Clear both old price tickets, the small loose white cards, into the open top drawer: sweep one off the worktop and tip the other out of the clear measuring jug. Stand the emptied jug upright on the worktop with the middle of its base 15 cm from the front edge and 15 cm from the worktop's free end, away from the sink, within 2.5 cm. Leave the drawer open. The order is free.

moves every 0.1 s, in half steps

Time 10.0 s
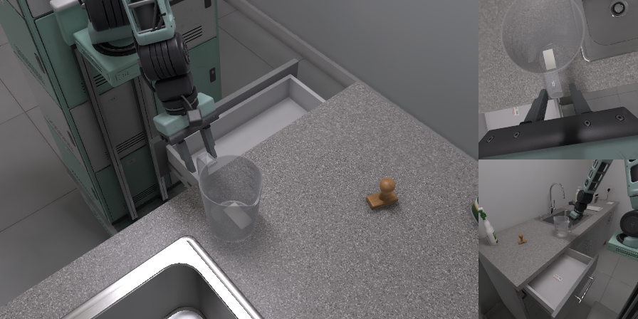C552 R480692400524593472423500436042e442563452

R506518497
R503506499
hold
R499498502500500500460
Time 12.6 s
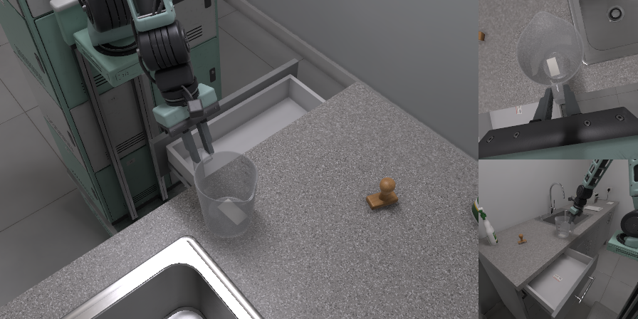C552 R481684400524593472423500436030e442561460

hold
hold
hold
R498508504500496500493
R494524506498492499500
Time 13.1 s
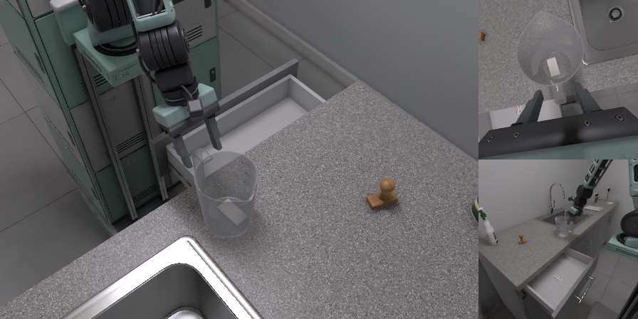C552 R481684400524593472424500435061e442561460

R489536508498488499486
R487540507500490500500
R489536508500492500486
R492532507
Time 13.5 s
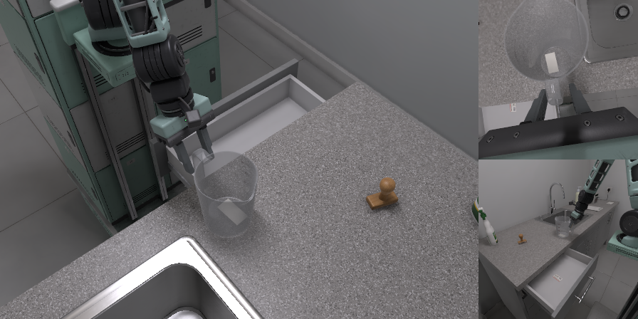C552 R479692401526593473428500430042e438563451

R493520505
hold
R498500504
hold
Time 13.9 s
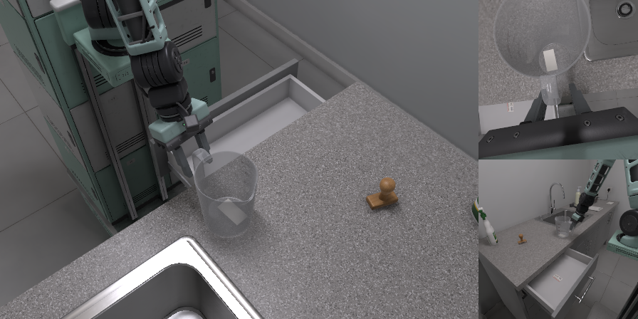C552 R478695401526593473429500430042e436565447

R501498503500500500460
R501498503500500500460
R501498503500500500460
hold
hold
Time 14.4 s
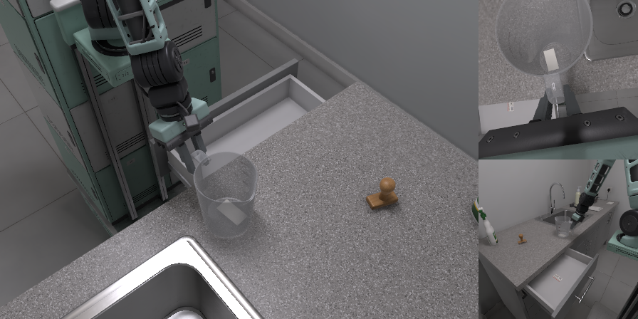C552 R478695401526593473429500430022e437565447

R499498502500500500490
R499492502500500500490
R499480502500500500490
R502466501
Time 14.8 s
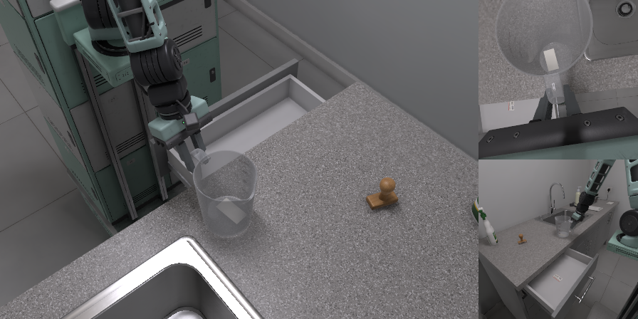C552 R478693401526593474429500430022e437564449

R502454501
R502452501
R499460502498500499500
R499474502
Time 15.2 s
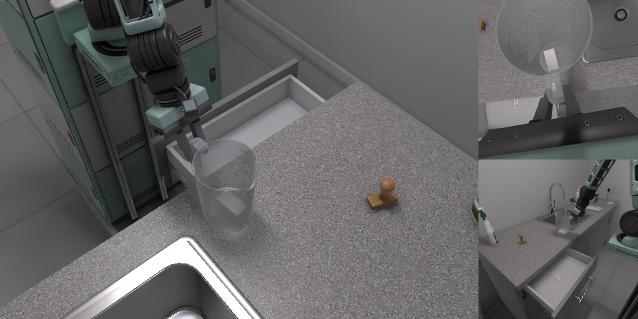C552 R478685401526593474429500430022e437561458

hold
hold
R502496501498500499500
hold
R501496503
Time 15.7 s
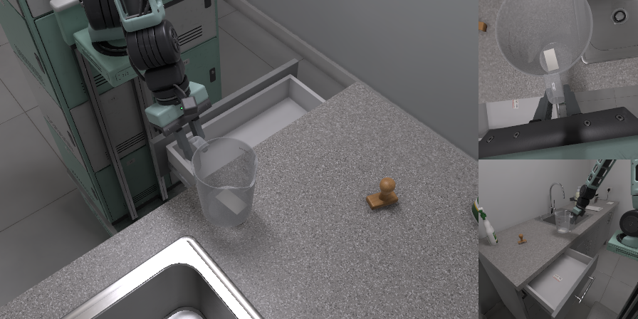C552 R478684401526593473429500430022e437560460

R497492510499492506500
R493486517500484513500
R493478526497476521500
R491474529497472526500
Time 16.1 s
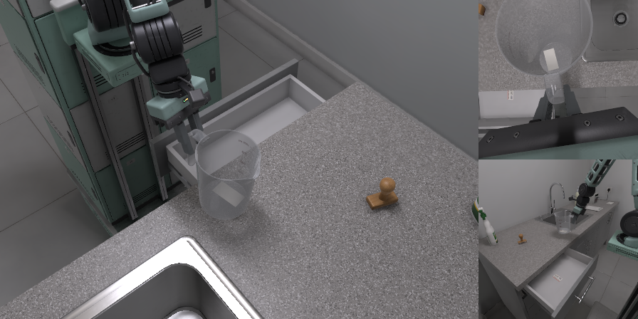C552 R477682405519595476438493422022e439559464

R491472534496468528500
R492472536498468529500
R494474540498470529500
R496474541500470530500
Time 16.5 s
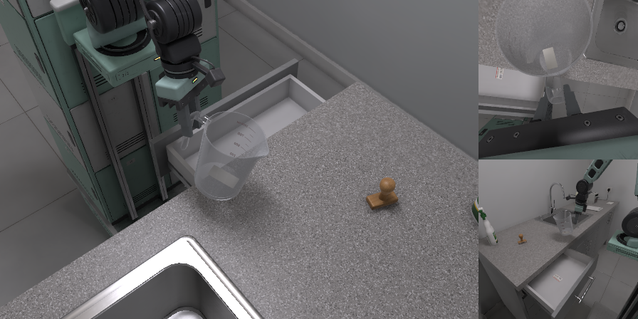C552 R475677411505597477458482411022e438558472

R498474542500470530500
R501474544499470531500
R505474546499470531500
R505476549499470531500
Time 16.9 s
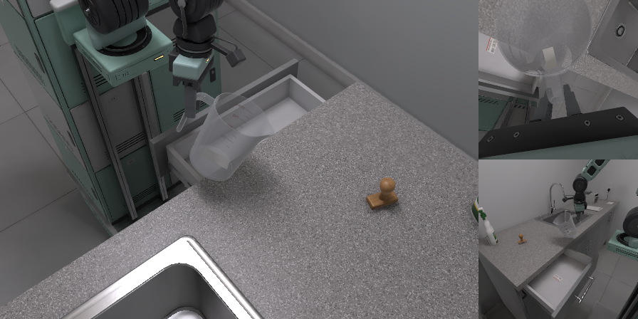C552 R475672420488597477482475405022e437557477

R507478549500472530500
R509482550501474532500
R511482551500474534500
R513484551500474534500
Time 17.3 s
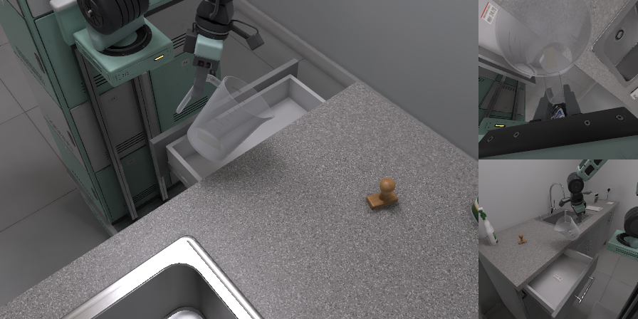C552 R477668429472592473506474404022e439557478

R517486553500474534500
R519490553500476534500
R519494553499478536500
R520498552499480536500
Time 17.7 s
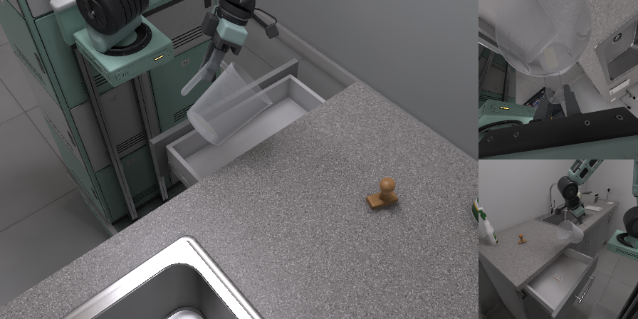C552 R481667440455583467528477407022e447558476

R522506551498480538500e578520490
R523516549498480538500
R524530547497482539500
R526540544495484538500
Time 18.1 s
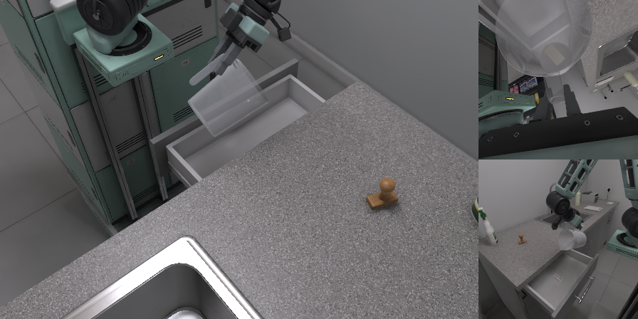C552 R485671449440568458544485412022e464564474

R527550538495486538500
R528556536492486539500
R528552529492488539500
R528542524490488540500
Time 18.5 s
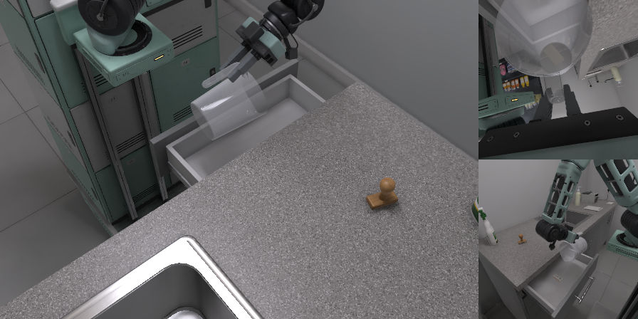C552 R492682455427545448556495417022e493582474

R527534517488492539500
R527532517483494539500
R525528516480496537500
R523524517478498536500
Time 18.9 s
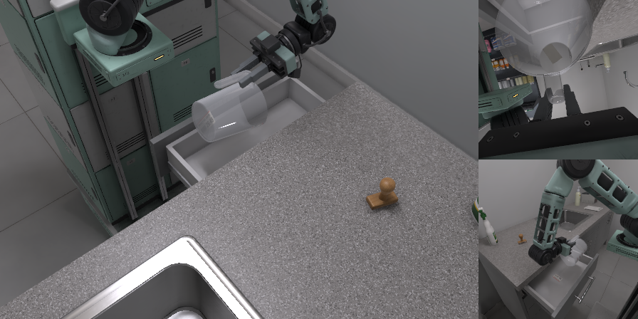C552 R497687458421521442559500419022e506596477

R523520517476500535500
R520514518475500534500e550588541
R516508516477500530500e538576555
R514504512481500526500e526562560
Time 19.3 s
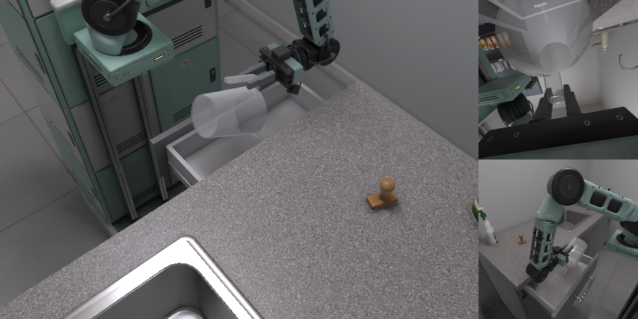C552 R501690461419494442559500419022e516613485

R513502509486500522500e519552549
R509502509489500517500e512538536
R503500506492498510500
hold
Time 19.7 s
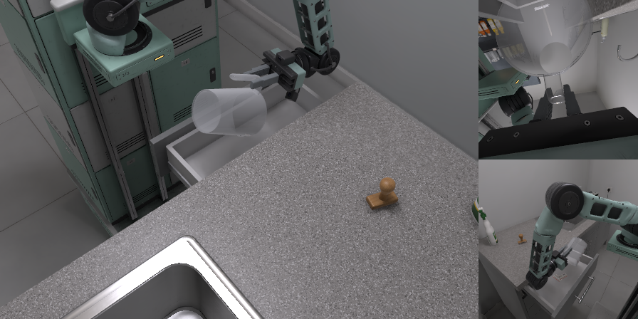C552 R503691462420483442559500419022e519621492

hold
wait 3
R496498498
hold
hold
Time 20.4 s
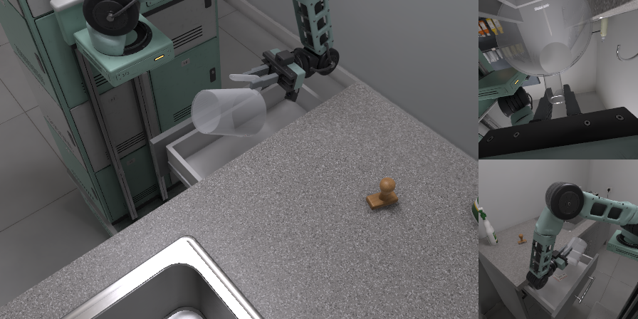C552 R502691462421483442559500419022e519621492

hold
R494482499502502492500e488470509
R489466496504506480500e474438518
R482450495507508470500
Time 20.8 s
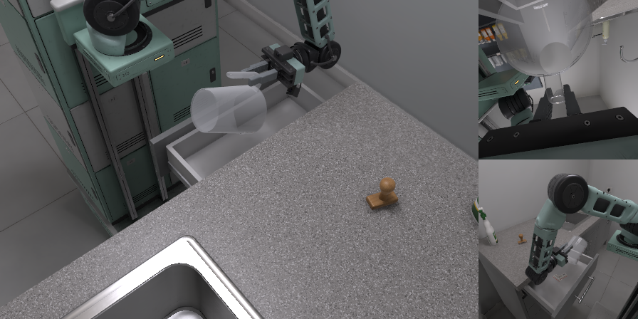C552 R501687461418491444557497418022e517616494

R478446495508508464500
R475448491509508462500
R475452491509508462500
R478458490509508462500
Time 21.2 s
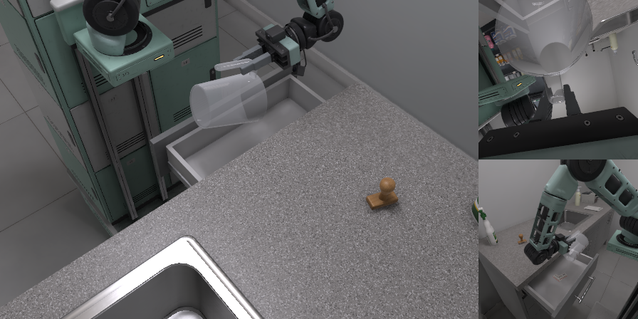C552 R497678459416517448551489415022e506596491

R482464490509508462500
R492474489509508462500
R502480488509508462500
R512482486510508460500
